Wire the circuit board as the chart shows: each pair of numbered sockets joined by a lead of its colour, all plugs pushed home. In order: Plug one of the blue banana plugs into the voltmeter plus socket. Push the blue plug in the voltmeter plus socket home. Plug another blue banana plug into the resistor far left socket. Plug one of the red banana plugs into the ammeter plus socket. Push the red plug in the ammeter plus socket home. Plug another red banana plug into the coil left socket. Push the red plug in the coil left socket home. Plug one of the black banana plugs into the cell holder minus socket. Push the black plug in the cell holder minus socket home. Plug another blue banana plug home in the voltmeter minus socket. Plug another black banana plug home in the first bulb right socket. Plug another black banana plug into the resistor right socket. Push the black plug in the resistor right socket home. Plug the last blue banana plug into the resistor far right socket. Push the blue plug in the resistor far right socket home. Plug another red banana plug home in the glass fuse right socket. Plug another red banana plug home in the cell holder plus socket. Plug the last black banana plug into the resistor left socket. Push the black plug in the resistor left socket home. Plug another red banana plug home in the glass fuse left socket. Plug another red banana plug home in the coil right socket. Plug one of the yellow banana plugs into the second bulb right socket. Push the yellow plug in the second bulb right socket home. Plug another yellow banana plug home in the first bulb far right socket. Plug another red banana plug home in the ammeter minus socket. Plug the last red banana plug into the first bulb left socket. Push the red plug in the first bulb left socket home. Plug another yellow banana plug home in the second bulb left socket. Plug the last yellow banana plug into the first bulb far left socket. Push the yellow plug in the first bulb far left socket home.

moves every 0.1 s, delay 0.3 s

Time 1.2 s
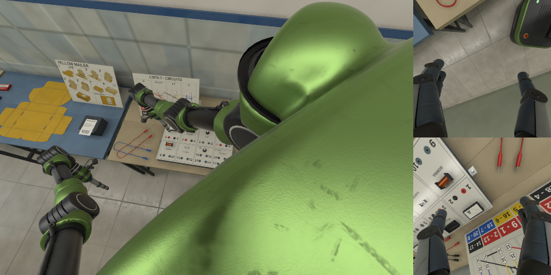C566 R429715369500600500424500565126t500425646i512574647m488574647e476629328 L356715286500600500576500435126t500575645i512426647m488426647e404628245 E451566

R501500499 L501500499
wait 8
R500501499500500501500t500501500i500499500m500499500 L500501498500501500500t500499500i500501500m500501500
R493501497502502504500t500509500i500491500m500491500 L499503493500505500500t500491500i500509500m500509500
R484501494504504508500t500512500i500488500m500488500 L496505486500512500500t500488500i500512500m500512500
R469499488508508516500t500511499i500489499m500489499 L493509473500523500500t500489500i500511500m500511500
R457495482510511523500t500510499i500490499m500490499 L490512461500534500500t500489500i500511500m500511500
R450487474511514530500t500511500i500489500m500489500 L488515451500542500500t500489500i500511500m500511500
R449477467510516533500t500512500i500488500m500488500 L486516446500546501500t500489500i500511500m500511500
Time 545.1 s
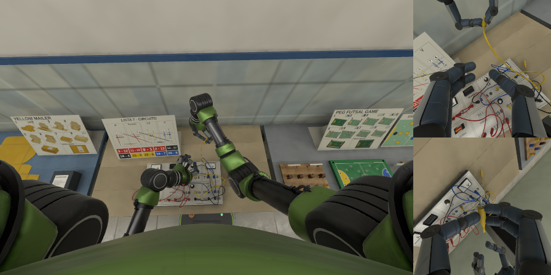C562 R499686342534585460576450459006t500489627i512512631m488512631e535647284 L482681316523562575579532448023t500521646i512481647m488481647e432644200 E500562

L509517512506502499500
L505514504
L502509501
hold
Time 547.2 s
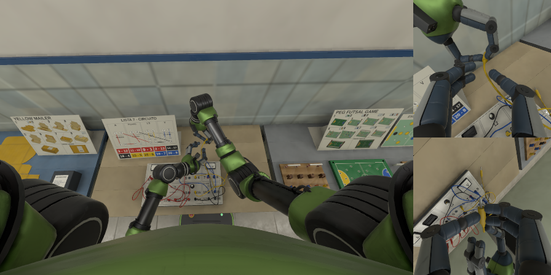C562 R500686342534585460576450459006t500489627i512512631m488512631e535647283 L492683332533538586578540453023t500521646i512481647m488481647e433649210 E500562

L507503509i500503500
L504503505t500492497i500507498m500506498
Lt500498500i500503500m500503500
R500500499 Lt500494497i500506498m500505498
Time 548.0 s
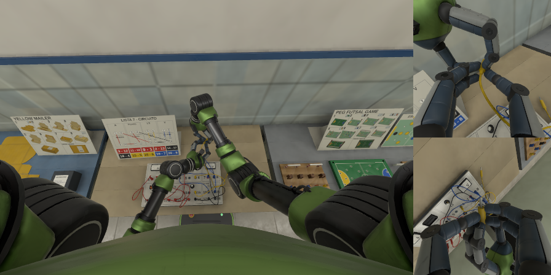C562 R500686342534585460576450459006t500489627i512512631m488511631e535647283 L496685338532535588580540455006t500512645i512488647m488490646e433652216 E500562

Rt500498500i500502500m500503501 Lt500493497
Rt500497500i500504500m500504501 Lt500495498i500510497m500499501
Rt500496499i500505499m500505500 Li500509497
Rt500493501i500506500m500506500 Lt500496499
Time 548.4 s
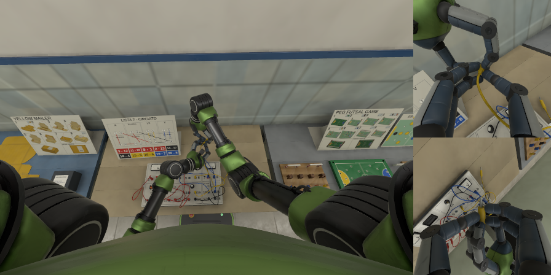C562 R500686342534585460576450459007t500488627i512512632m488512630e535647284 L496685338532535588580540455000t500508644i512487646m488496643e433652216 E500562

Rt500493502i500504500 Lt500497499i500508497m500498500
Ri500502500 Lt500498499
Rt500499501m500501500 Lt500498499i500506498m500497501
Lt500496498i500509496m500500501
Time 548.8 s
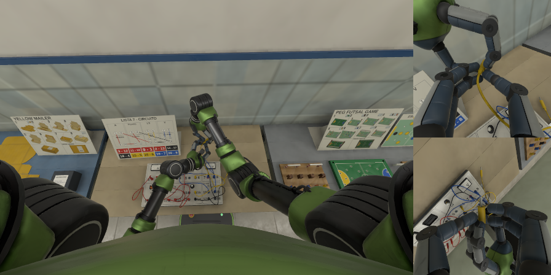C562 R499686342534585460576450459017t500483627i512517631m488517631e535647283 L496685338532535588580540455000t500509644i512487647m488495644e433652217 E500562

R500500500 Lt500486493i500515493m500507497
R500499501t500501500 L500500498t500477487i500523489m500515492
R499495504 L498500496t500476486i500524488m500515492
R499491506t500504501i500496500m500496500 L496500493499500500500t500478487i500526487
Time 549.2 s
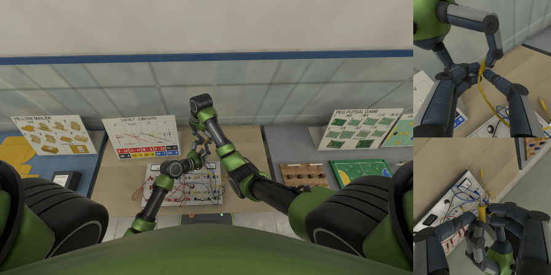C562 R499686342534585460576450459023t500479629i512519631m488519631e535647283 L496685338532535588580540455003t500510644i512488646m488493645e434652217 E500562

R504488507503500502500t500501500i500498499m500498499 L490502487497499501500t500480488i500527486
R512490506506499505500t500503498i500496498m500496498 L484505480493498503500t500480489
R528499500511499509500t500501499i500499499m500499499 L477514471486496506500
R544510492515498513500t500504498i500497499m500498499 L471522464479495509500
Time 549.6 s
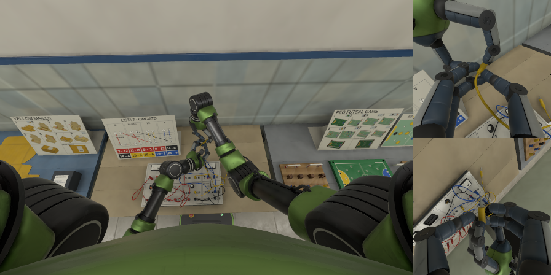C562 R499684343534585460576450459021t500481629i512519631m488518631e534647285 L495685338532535588580540455000t500506642i512487647m488501641e433652216 E500562

R557523484517498514500t500505498i500496499m500497499 L468532459473494513500
R563533478517498515500t500500501i500500501m500500501 L468539457469493516500
R561542473514498513500t500500501i500500501m500500501 L470547458467492519500
R555550470512498512500t500498502i500502501m500501501 L473553462466492522500
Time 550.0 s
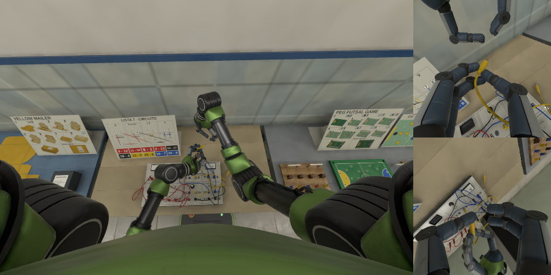C562 R506683344527591469580461456015t500483628i512516630m488516630e540650279 L489689329527548584580538453000t500506642i512487647m488501641e433649210 E500562

R547556468509499510500 L479557469466493525500i500528485
R540562467506500508500t500499501 L484559477466494527500
R531566467504501507500 L490556485469495528500
R523571468502500507500 L495551491473496527500
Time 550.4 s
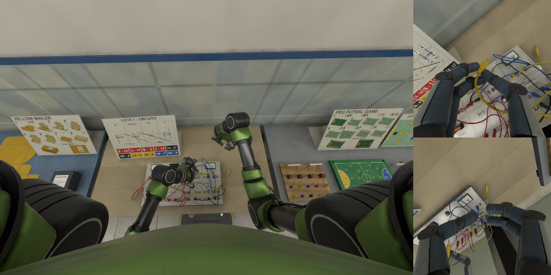C562 R523693339514598484586480453013t500485628i512514630m488515630e553657256 L480701318513574566577535447000t500506642i512487647m488501641e432649209 E500562

R514574471502499507500 L498541496479497524500
R507574475502498506500 L499531498484498519500
R502566480502498505500 L500519499489499513500
R499554484 L500511499493500507500t500481490
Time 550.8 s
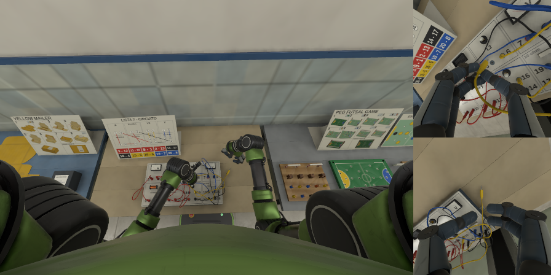C562 R536716328503600491587493452014t500484629i512515630m488515630e556657238 L474722309481593532570536438000t500506642i512487647m488501641e434654225 E500562

R498535490501499502500
R498520495
R499509498
L500501500i500529484
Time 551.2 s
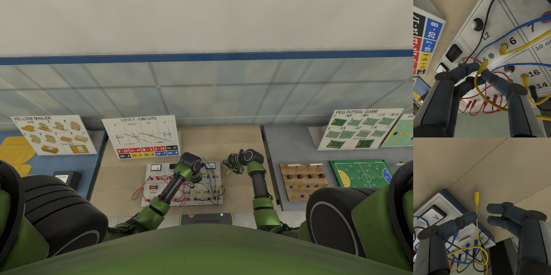C562 R538738320497600492589499454014t500484629i512515631m488515630e555656234 L473730308464592518564538433000t500506643i512487647m488501641e439657237 E500562

hold
hold
L500503500
L499506500499500500500
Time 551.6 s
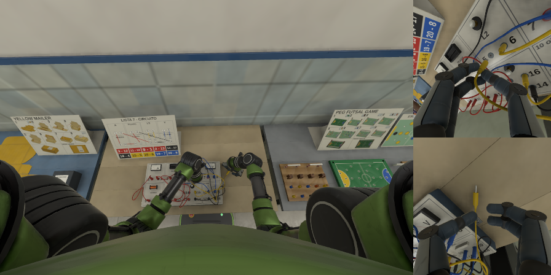C562 R537743319496600493589500454014t500484629i512515631m488515630e555657235 L473730308463592517564538433000t500506643i512487647m488501641e440657237 E500562

L499510501498500500500
L499514501497500499500
L499515501
L499515500
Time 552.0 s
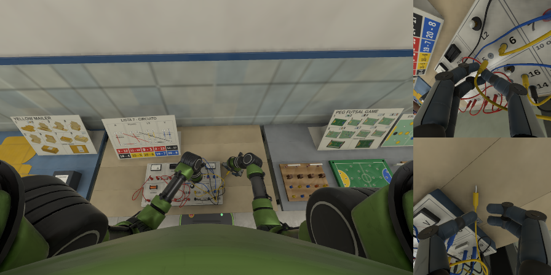C562 R537743319496600493589500454014t500484629i512515631m488515630e555657235 L473731308463592516564537433000t500506643i512487647m488501641e440657238 E500562

L499513499
L500513499
L501513499
L501513499t500482490i500530483
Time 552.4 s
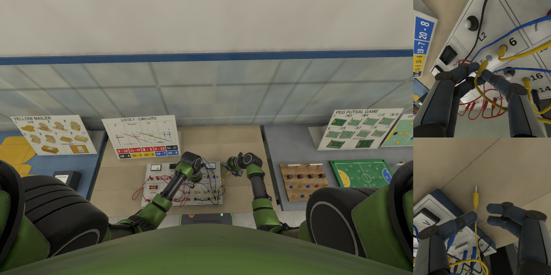C562 R537743319496600493589500454014t500484629i512515631m488515630e555657235 L473735308464592514564535432000t500506643i512487647m488501641e441657239 E500562

L501514499
L501513499
L501512498
Lt500484492i500531482
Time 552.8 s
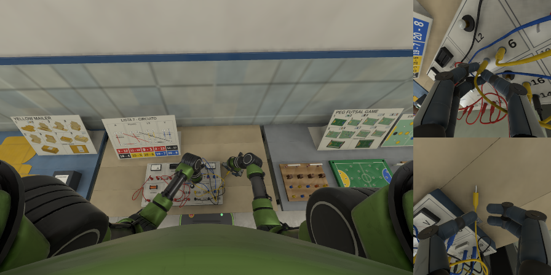C562 R537743319496600493589500454014t500484629i512515630m488515630e555657235 L473739308464592514564535432000t500506643i512487647m488501641e441657240 E500562

Lt500480488i500526488
L499509499
hold
hold
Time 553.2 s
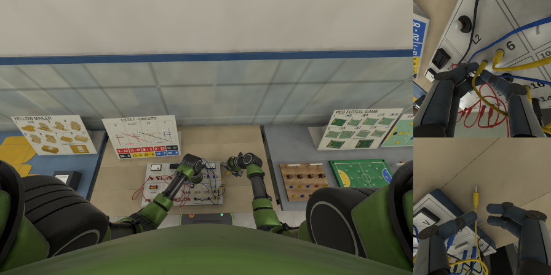C562 R537743320496600493589500454014t500484629i512515631m488515630e555657235 L474740309464592515564536432000t500504641i512486647m488501641e442657241 E500562

L499507499
hold
hold
R499504501501502501500
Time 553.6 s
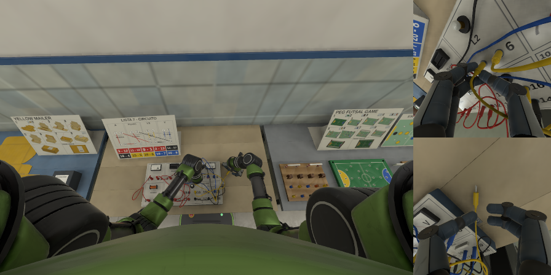C562 R537743320496600493589500454014t500484629i512515631m488515630e555657235 L474741309464592515564536432000t500502640i512484647m488500641e441657241 E500562

R498509502502504503500
R495517504504508506500 L499507499
R494523506505511508500 L499508499
R494527506506511508500
R495528505505510506500 L499509500
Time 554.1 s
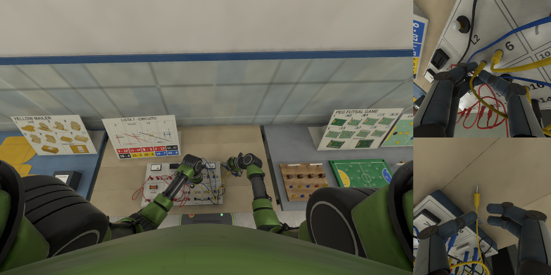C562 R537744320494600494588502452014t500484629i512515631m488515630e555657235 L474741308464592515564536432000t500502640i512484647m488500641e441657241 E500562

R497526503 L498509500
R498523502502503502500 L498510500
R499519501 L498510499
R499515500t500504500i500496500m500496500 L498511499
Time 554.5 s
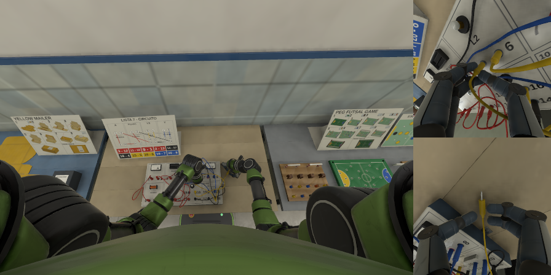C562 R535753322486599501581512442014t500484629i512515631m488515630e555657237 L474741308464592515564536432000t500501639i512484648m488500641e441657241 E500562

R500511500t500505500i500495500
Rt500505500i500497502m500496500
Rt500501499i500503502m500501500
R499506500t500503498i500501501m500499500
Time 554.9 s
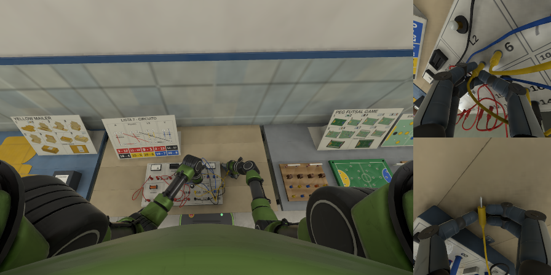C562 R535758322485599502580514441010t500486629i512513628m488513630e555657239 L474742308464592515564536432000t500501639i512484648m488500641e442657242 E500562

R500502500t500505497i500499501m500497499
R500495499t500506497
R500484499i500498501
R499473500m500496498
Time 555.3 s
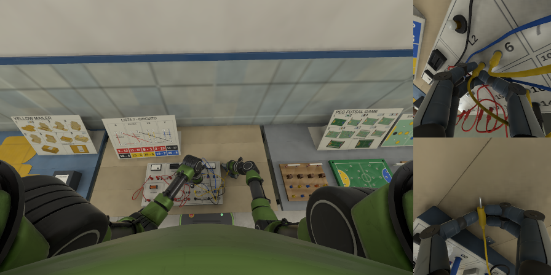C562 R535758322485599503580514441009t500487629i512512628m488512629e555657240 L474743309464592515564536432000t500501639i512484648m488500641e442657242 E500562

R499468500i500496498m500495498 L499505500499500500500
R499470500
R500479500
R500488500
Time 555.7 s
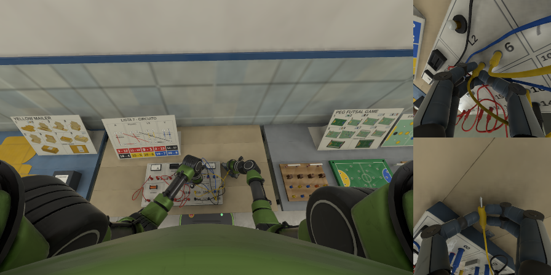C562 R534752322485599502580514441008t500488628i512513630m488512630e555657237 L474743308464592515564536432000t500501639i512484648m488500641e442657241 E500562

hold
hold
hold
hold
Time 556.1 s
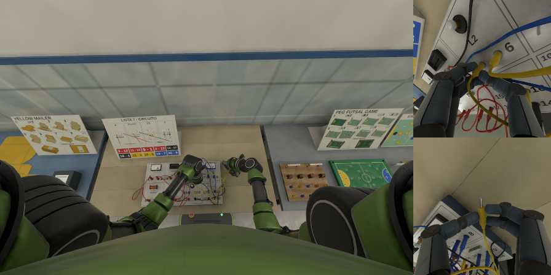C562 R534745322485599502580514441007t500488628i512512629m488512630e554656233 L474743308464592514564535432000t500501639i512484648m488500641e442657242 E500562

hold
hold
R500502501
Rt500504499i500495498
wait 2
Rt500506497
hold
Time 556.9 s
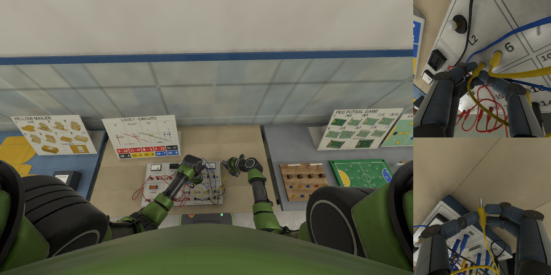C562 R535745322485599502580514441007t500487629i512512629m488512630e554656233 L474743308464592514564535432000t500501639i512484648m488500641e442657242 E500562

hold
L499504499t500492496i500515495m500505498
L499503499t500501500i500501500m500501500
L499502499t500501500i500499500m500499500
Lt500502500i500498500m500498500
R501500500500501500500 L499500500t500502499i500497499m500496500
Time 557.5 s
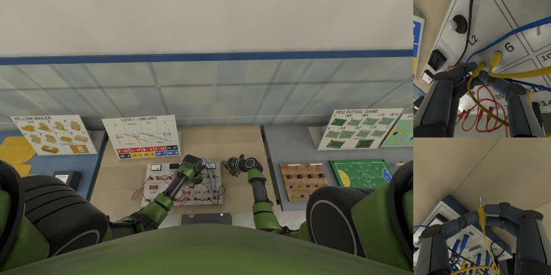C562 R535745322485599502580514441007t500487630i512511629m488512630e554656233 L474743308464592514564535432000t500502639i512483648m488499642e442657242 E500562

R505500500499502500500 L499499500i500497499m500496500
R516497500497505499500 L500495500i500497500
R528493501495507498500 L500490499t500505503i500501500m500492503
R539484503493509496500 L500481499t500508505m500490504
